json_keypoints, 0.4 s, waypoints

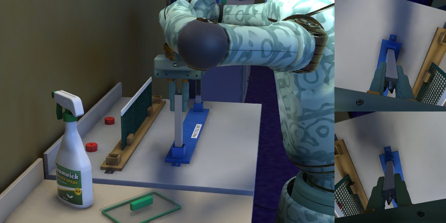R 421 -152 140, 0 0 -100, -100 0 0, 17. L 421 216 140, 0 0 -100, 100 0 0, 17. Base. Camera 211 1468 538, 18 -93 -31, -98 -19 0
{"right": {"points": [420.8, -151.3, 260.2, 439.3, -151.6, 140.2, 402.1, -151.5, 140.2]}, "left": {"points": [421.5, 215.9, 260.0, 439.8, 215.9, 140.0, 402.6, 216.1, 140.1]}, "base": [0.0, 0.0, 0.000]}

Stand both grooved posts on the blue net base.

{"right": {"points": [420.8, -151.2, 237.6, 436.4, -151.4, 117.6, 405.4, -151.3, 117.6]}, "left": {"points": [420.7, 215.9, 237.3, 435.9, 215.8, 117.2, 404.8, 216.0, 117.3]}}
